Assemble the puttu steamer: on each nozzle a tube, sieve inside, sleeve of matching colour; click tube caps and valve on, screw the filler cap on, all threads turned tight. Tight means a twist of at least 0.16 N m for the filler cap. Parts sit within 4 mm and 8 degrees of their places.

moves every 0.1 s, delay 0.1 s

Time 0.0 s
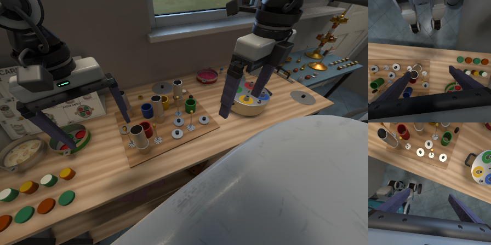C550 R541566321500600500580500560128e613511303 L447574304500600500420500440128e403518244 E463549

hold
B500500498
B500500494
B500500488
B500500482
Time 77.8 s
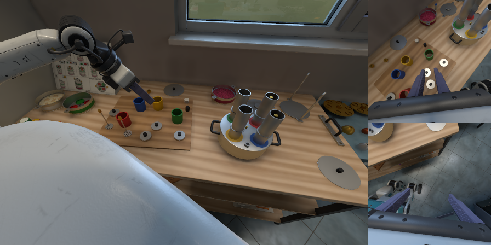C549 R601566217500600500581500441128e604511143 L462586353535589530565500424030e377540288 E536549

L448512499e489510460
L451515499499502501500e492511464
L459520500
L469523500500501501500
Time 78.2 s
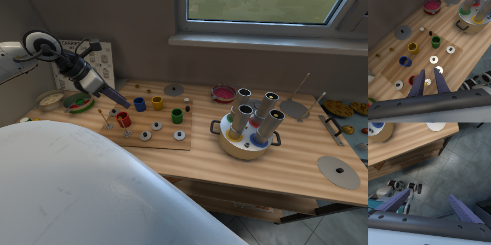C549 R601566217500600500581500441128e604511143 L440592352535590528563499422030e373544273 E536549

L483520500
L494514500
L499508500
hold
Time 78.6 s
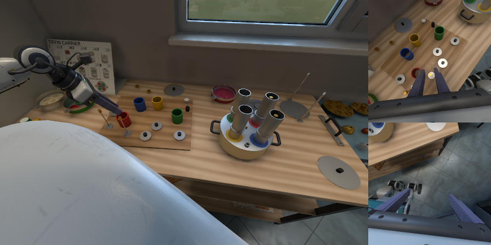C549 R601566217500600500581500441128e604511143 L434599352535590527563500422030e373544269 E536549

hold
hold
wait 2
L500509501
L500518501e501504501
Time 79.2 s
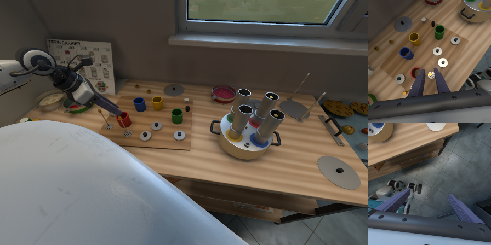C549 R601566217500600500581500441128e604511143 L434600352534590528563500422030e373544269 E536549

L500519500
L500514500
L500508500
hold
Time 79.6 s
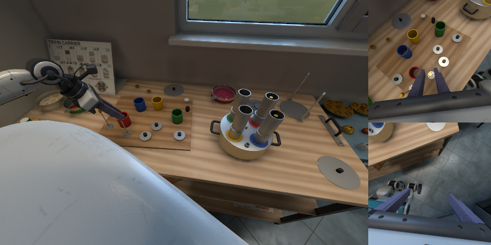C549 R601567217500600500581500441128e604511143 L434607353534590528563500422030e373545269 E536549

L500500500
L500500500500500500470
hold
hold
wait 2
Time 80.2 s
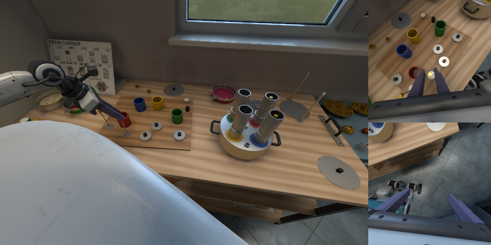C549 R601567217500600500581500441128e604511143 L434608353534590528563500422012e373545269 E536549

hold
hold
hold
L500491500
L501481500
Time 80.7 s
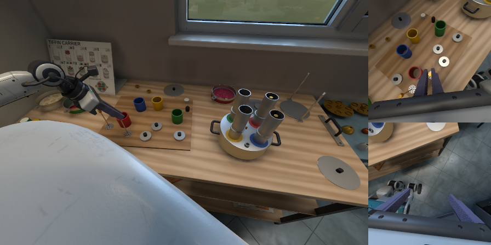C549 R601567217500600500581500441128e604511143 L434607353534590527563500422011e373545269 E536549

L509475498
L520471497500501500500e502499513
L533470496e503499521
L542470495e505495529
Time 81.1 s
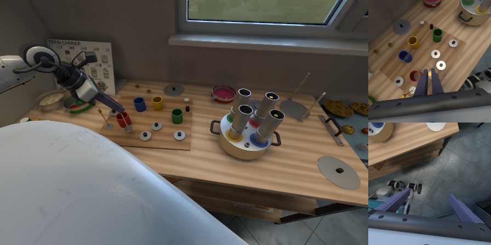C549 R601566217500600500581500441128e604511143 L442594352534590527562500422012e373544274 E536549

L547471494500501500500e507492535
L549473493e511491540
L549475494e514490543
L549475494500501499500
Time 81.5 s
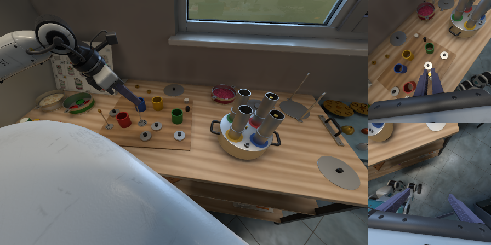C549 R601566217500600500581500441128e604511143 L463582349534590527562501421012e378540292 E536549

L550476493
L551476494500501500500
L551477494500501500500
L550477493500501499500
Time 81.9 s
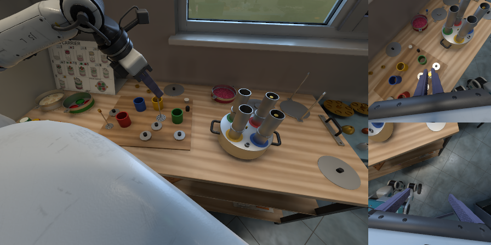C549 R601566217500600500581500441128e604511143 L485571346534590526560501420012e392533313 E536549

L550477493500501499500e543479537
L551478493e545477533
L551479494500501500500e548477528
L551479493500502500500
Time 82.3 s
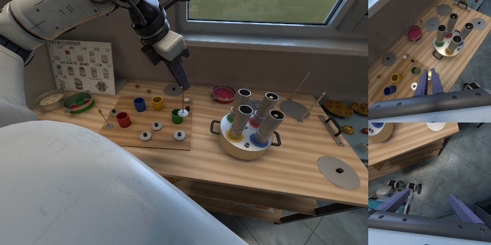C549 R601566217500600500581500441128e604511143 L505563343535590526560500420012e407526325 E536549

L551479493
L551480493
L548481494501501499500
L542484495
